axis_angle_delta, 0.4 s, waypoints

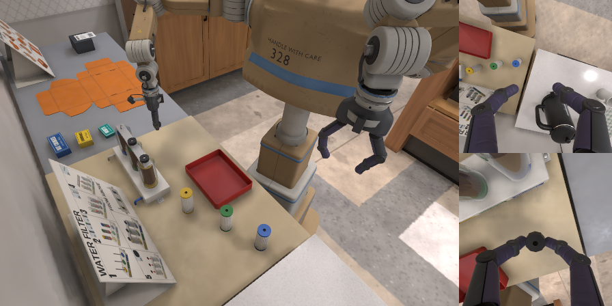R 293 -460 127, 0 0 -100, -70 -71 0, 26, tips 0 -21 146, 0 21 146. L 405 237 463, 0 0 -100, -1 100 0, 54, tips 0 35 146, 0 -35 147. Base. Camera 871 255 888, -59 -37 -72, -56 82 4

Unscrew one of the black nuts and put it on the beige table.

right position: -7.4 3.4 -5.9; rotation: 0.98 0.21 0.05 0.4; gripper: 1.0; thumb: 0.0 1.1 -0.4; index: 0.0 -1.7 -0.6
left position: 0.0 0.0 0.0; gripper: 5.4; thumb: 0.0 0.0 0.0; index: 0.0 0.0 0.0
base: 0.0 0.0 0.0
